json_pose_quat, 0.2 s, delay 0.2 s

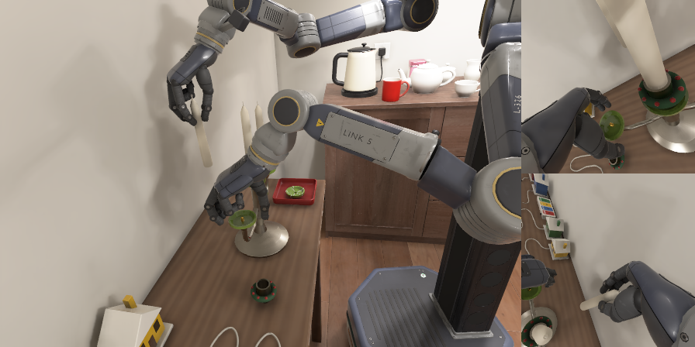R 630 122 1104, 0 0 -100, 89 46 0, 11, tips 15 32 125, 24 58 125, 6 58 126, -10 41 61, -21 40 55. L 550 240 932, 0 0 -100, -100 3 0, 72, tips 15 -3 125, 24 -89 125, 6 -91 126, -10 -42 59, -22 -40 54. Base. Camera 465 731 1288, 7 -88 -48, -99 -2 -11
{"right": {"position": [0.630, 0.122, 1.104], "rotation": [0.001, 0.517, 0.856, 0.000], "gripper": 0.011, "thumb": [0.015, 0.032, 0.125], "index": [0.024, 0.058, 0.125], "middle": [0.006, 0.058, 0.126], "ring": [-0.010, 0.041, 0.061], "little": [-0.021, 0.040, 0.055]}, "left": {"position": [0.550, 0.240, 0.932], "rotation": [0.000, -0.695, 0.719, 0.001], "gripper": 0.072, "thumb": [0.015, -0.003, 0.125], "index": [0.024, -0.089, 0.125], "middle": [0.006, -0.091, 0.126], "ring": [-0.010, -0.042, 0.059], "little": [-0.022, -0.040, 0.054]}, "base": [0.000, 0.000, 0.000]}

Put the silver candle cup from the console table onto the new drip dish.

{"right": {"gripper": 0.000, "thumb": [0.015, 0.036, 0.124], "index": [0.023, 0.056, 0.125], "middle": [0.006, 0.056, 0.125]}, "left": {"position": [0.550, 0.241, 0.934], "gripper": 0.073, "thumb": [0.016, -0.003, 0.125], "index": [0.024, -0.090, 0.125], "ring": [-0.010, -0.041, 0.065], "little": [-0.022, -0.040, 0.058]}}
